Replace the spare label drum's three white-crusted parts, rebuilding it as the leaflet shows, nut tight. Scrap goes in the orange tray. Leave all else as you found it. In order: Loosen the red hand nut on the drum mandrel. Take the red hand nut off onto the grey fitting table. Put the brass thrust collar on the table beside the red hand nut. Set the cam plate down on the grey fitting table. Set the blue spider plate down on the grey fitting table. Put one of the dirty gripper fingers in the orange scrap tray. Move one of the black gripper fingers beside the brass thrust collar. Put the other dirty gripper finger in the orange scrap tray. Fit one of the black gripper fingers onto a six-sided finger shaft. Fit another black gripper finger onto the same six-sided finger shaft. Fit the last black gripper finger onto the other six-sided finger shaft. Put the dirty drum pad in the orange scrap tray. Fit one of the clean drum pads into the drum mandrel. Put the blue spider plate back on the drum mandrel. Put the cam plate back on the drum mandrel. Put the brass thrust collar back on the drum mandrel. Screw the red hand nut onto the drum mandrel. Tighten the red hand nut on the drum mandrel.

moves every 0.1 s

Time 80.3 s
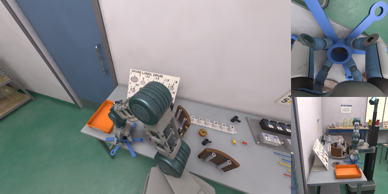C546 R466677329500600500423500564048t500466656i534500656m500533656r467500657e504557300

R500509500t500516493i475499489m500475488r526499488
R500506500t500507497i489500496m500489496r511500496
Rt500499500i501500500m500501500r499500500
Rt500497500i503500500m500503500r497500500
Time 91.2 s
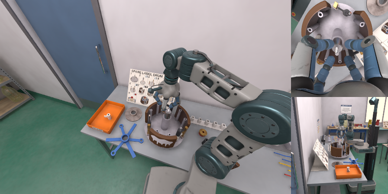C546 R531611343499600501536499593040t500470658i529500658m500530658r470500658e568551285

R545491459499495499500e538500459
R538494463499495499500e532501463
R531496468499496499500
R524497474499497499500
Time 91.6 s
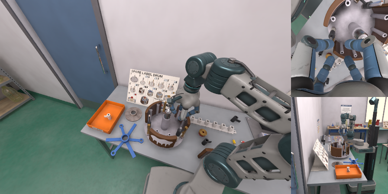C546 R546609328499600501529499596040t500470658i529500658m500530658r470500658e583552268

R517498480499497499500
R511499487
R505500494
hold
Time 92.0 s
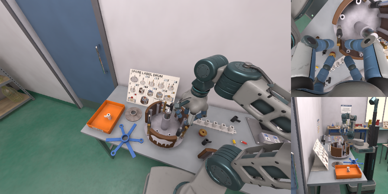C546 R550608323500600500527500596040t500470658i529500658m500530658r470500658e587552261

hold
hold
R500500500500500500500
R500505500
R500513500
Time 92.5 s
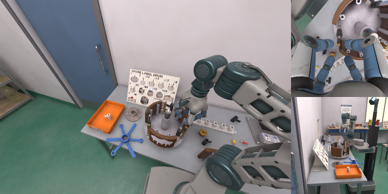C546 R550609323500600500527500596040t500470658i529500658m500530658r470500658e587552261

R500525500
R500538500
R500547500
R500551500500500500500
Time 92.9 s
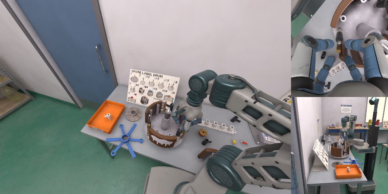C546 R550624323500600500527500596040t500470658i529500658m500530658r470500658e587552262

R500546500
R500537500
R501527499t500513500i488500500m500488500r512500500
R501518499
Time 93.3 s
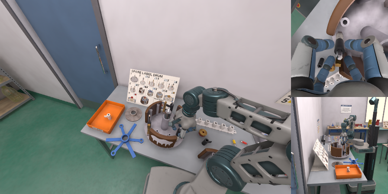C546 R550641323501600499527500596036t500473658i528500658m500528658r472500658e585551265

R500509500t500513500i487500500m500487500r512500500
R500503500t500503498i496500498m500496498r504500498
R500502500t500507495i488500493m500488493r511500493
Rt500512492i481500488m500480488r519500489
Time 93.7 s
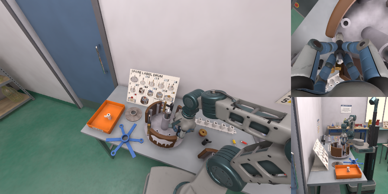C546 R550644323500600500527500596021t500481657i521500658m500521658r479500658e584551266

Rt500514493i479500488m500478488r521500489
R500496500t500513493i479500488m500479488r521500489
R500487500
R500477500
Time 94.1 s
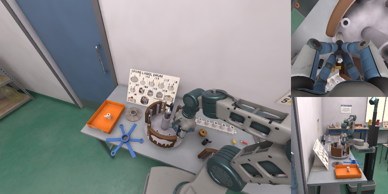C546 R550641323500600500527500596019t500482657i520500657m500520657r480500657e585552265

R500469500
R500464500
R500462500
R500466500
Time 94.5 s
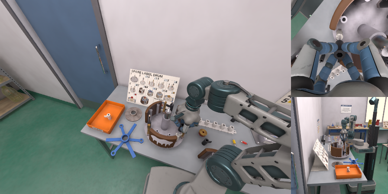C546 R550629323500600500527500596019t500482656i520500657m500520657r480500657e587552261

R500473501
R505481501
R514490501
R526498502
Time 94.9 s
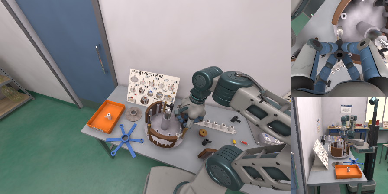C546 R552618323500600500527500596019t500482656i520500657m500520657r480500657e587553259

R537506504
R545513504e502497489
R548518504
R549521503
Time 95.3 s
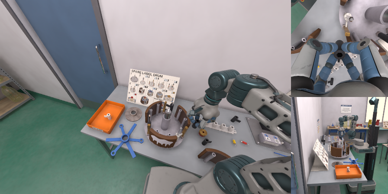C546 R569622325500600499527501596019t500482656i520500657m500520657r480500657e587552255

R548523505
R548525505
R547527504
R545529504
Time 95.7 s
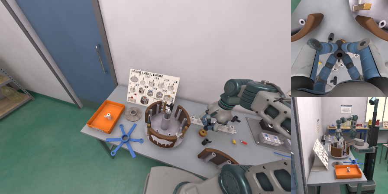C546 R590632326499600499527501596019t500482656i520500657m500520657r480500657e587551257

R544531504
R543533504
R540536504
R535539504
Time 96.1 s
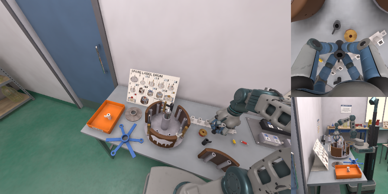C546 R608646328499600499527501596019t500482656i520500657m500520657r480500657e591552266

R528543503
R519542502
R509536501
R502527501
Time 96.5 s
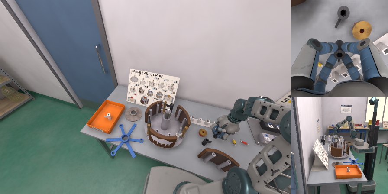C546 R619665329499600499527501596019t500482656i520500657m500520657r480500657e597555277

R499518500
R499513500
R500510500
R500507501t500506498i489500495m500489495r511500495
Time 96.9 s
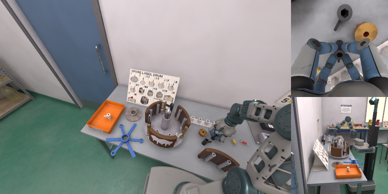C546 R619672329500600500527500596019t500482656i520500657m500520657r480500657e599557281

Rt500499500i501500500m500501500r499500500
Rt500498500i502500500m500502500r498500500
Rt500496500i504500500m500504500r496500500
Rt500492500i507500500m500507500r492500500
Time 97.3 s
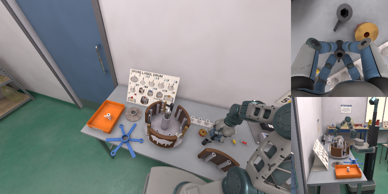C546 R619673329500600500527500596025t500479657i522500657m500523657r477500657e599557281

Rt500491500i508500500m500508500r492500500
Rt500494500i505500500m500505500r495500500
hold
R500496500
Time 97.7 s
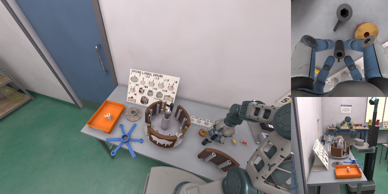C546 R619673329500600500527500596040t500471657i529500657m500529657r470500657e599557281

R500488500
R499477500500499500500
R497467500
R490461499500499500500
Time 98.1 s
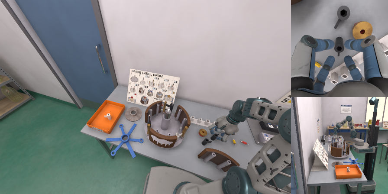C546 R619665329500600500526500596040t500471657i529500657m500529657r471500657e596554276

R479458498499498500500
R469460497499497500500e486494473
R461464497499497500500
R457468496500497501500
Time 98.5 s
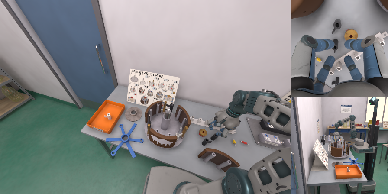C546 R607646328501600500523500597040t500471657i529500657m500529657r471500657e590551264

R453471496500497501500
R451474496499497501500
R451477496499497501500
R450480496499497501500
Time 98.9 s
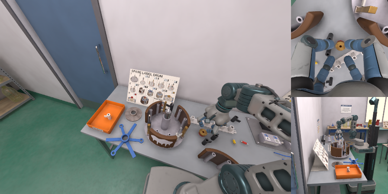C546 R586635326501600501519499598040t500471657i529500657m500529657r471500657e587551256

R448482495499497501500
R447484495499497500500
R447487496499497500500
R451491496499497501500
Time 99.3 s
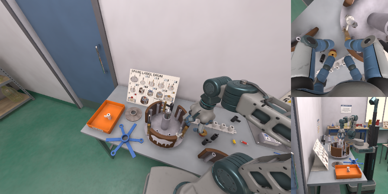C546 R567628324501600500515500599040t500471657i529500657m500529657r471500657e587552257

R458497496500496501500
R469503497500497501500
R482510499499498501500
R493519499
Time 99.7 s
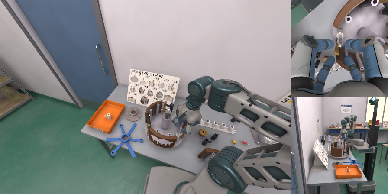C546 R551628323501600500511500599040t500471657i529500657m500529657r471500657e587552262

R498530500
R500539500
R500546500
R500544500
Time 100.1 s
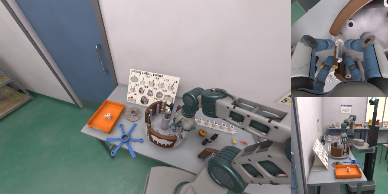C546 R550645323501600499511501599040t500471657i529500657m500529657r470500657e584551267

R500535500
R501525500t500511500i489500500m500488500r511500500
R501517500
R500510500t500511500i489500500m500488500r511500500
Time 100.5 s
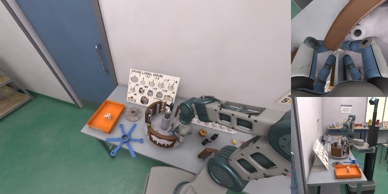C546 R550657323500600499511501599025t500478657i522500657m500522658r477500657e580551272

Rt500500499i498500499m500497499r502500499
Rt500504497i490500494m500491494r511500494
Rt500510494i482500490m500482489r519500489
Rt500512494i479500488m500479488r522500488
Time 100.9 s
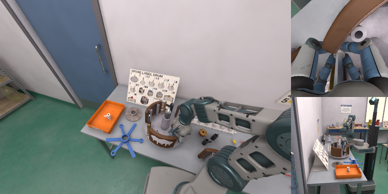C546 R550658323500600499511501599021t500480656i521500657m500520657r478500657e580551273

R500495499m500481489
R500486500
R500476500
R500468500
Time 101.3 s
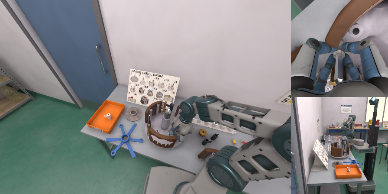C546 R550652323500600500510500599019t500481656i520500656m500519656r479500657e582551269

R500463500
R500462500
R500462500
R500462501
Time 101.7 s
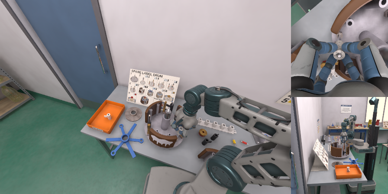C546 R550636323500600500510500599019t500481656i520500656m500519656r479500657e586552263

R500463501
R500465500
R498470500
R495479502
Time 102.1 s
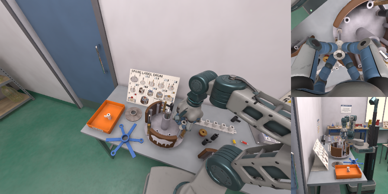C546 R550621323500600500511500599019t500481656i520500656m500519656r479500657e587553261

R486487504
R474492507
R462495510
R452498513
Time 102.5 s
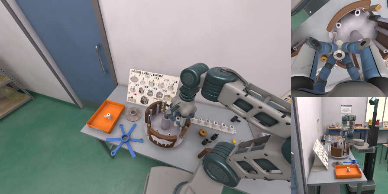C546 R540616326500600499511501599019t500481656i520500656m500519656r479500657e582552268

R447500514
R446502514
R447504513
R447505513
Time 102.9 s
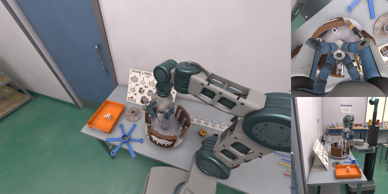C546 R517617332501600499511501599019t500481656i520500656m500519656r479500657e569551283

R447506513501498500500
R447507514501497500500
R447508514501496501500i480499489m499482490r522499488
R447508514500495501500e458510525
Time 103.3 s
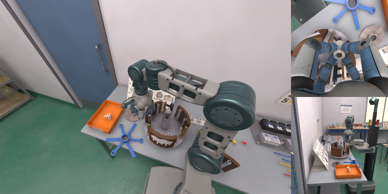C546 R497620337501600499508501600019t500481656i520500656m500519656r479500657e550552295

R448509513500494501500e457512524
R448511513501493501500e456514521
R448512514501493501500
R448513514501493501500
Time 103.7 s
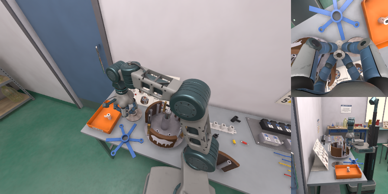C546 R471625344501600499498501600019t500481656i520500656m500519656r479500657e531559305

R448515514500492501500
R449516513500491501500
R450518513501491501500
R451519513501491501500
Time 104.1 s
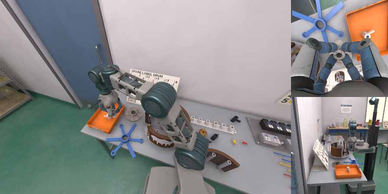C546 R449632350501600499485501599019t500481656i520500656m500519656r479500657e510568312

R451522513501491500500
R452526513501491501500
R455530511501490501500
R460534511501490501500
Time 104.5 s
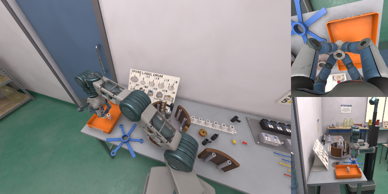C546 R428643355501600499472501596019t500481656i520500656m500519656r479500657e489581317

R468539509501490501500
R479543507500491501500
R490541505500493501500
R496537503
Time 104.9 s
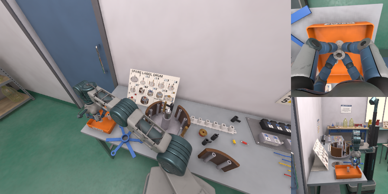C546 R418660358501600499460502591019t500481656i520500656m500519656r479500657e478594319

R499530501t500510495i480499489m499482490r522499487
R501520501
R501512501
R501510500
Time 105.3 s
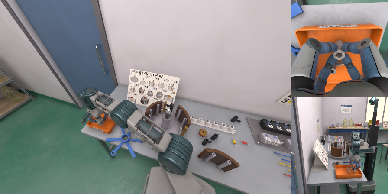C546 R418670358501600499459501591019t500481656i520500656m500519656r479500657e478597319

R501508500t500505498i490499495m499491496r512499495
Rt500500501i501500500m500500501r500500501
Rt500498500i502500500m500502500r498500500
R500500500t500496500i504500500m500504500r496500500
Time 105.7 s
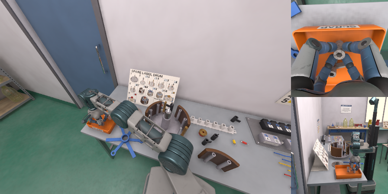C546 R418672358500600499459501591022t500480657i522500657m500521657r477500658e478598320

Rt500493500i506500500m500508499r494500499
Rt500492501i507500500m500508500r493500500
Rr496500500
hold
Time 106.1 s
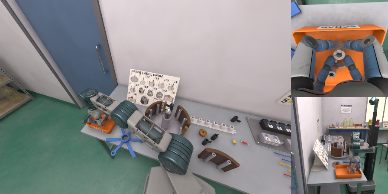C546 R418672358500600499459501591038t500472657i529500657m500528657r471500657e478598320

R500495500
R500486500
R501478499
R502473499500501500500
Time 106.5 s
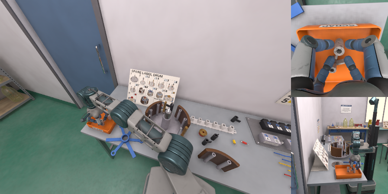C546 R418667358500600499459501591040t500471657i530500657m500529657r471500657e478596319

R508471495500504500500
R517470488500507500500
R528470482500508499500
R537471478500508499500
